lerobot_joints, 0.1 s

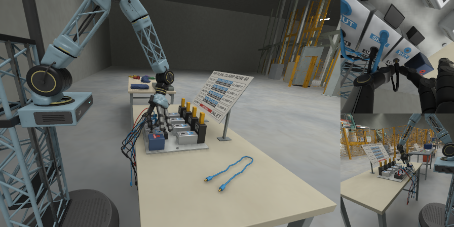R joints 2 31 10 121 -28 52 83, 526 -30 961, -29 -32 -90, 60 -80 9, 6, tips 0 -16 175, 30 108 170, 0 13 178, -30 99 175. Torso joints 553. Base. Camera 417 -839 1309, 24 92 -32, 97 -23 5
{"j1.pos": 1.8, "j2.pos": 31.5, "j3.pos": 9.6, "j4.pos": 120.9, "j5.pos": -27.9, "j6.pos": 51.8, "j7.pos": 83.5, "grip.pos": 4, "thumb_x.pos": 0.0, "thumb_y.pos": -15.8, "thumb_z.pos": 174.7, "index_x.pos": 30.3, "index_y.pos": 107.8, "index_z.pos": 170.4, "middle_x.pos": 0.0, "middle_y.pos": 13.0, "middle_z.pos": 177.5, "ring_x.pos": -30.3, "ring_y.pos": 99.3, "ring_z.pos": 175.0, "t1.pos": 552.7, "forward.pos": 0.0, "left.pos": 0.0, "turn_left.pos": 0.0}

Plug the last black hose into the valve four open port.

{"j1.pos": 1.8, "j2.pos": 31.6, "j3.pos": 9.3, "j4.pos": 121.3, "j5.pos": -28.2, "j6.pos": 51.3, "j7.pos": 83.8, "grip.pos": 0, "thumb_x.pos": 0.0, "thumb_y.pos": 14.2, "thumb_z.pos": 157.7, "index_x.pos": 30.3, "index_y.pos": 108.1, "index_z.pos": 170.4, "middle_x.pos": 0.0, "middle_y.pos": -33.0, "middle_z.pos": 146.5, "ring_x.pos": -30.3, "ring_y.pos": 99.9, "ring_z.pos": 174.5, "t1.pos": 552.6, "forward.pos": -0.1, "left.pos": 0.1, "turn_left.pos": 0.0}
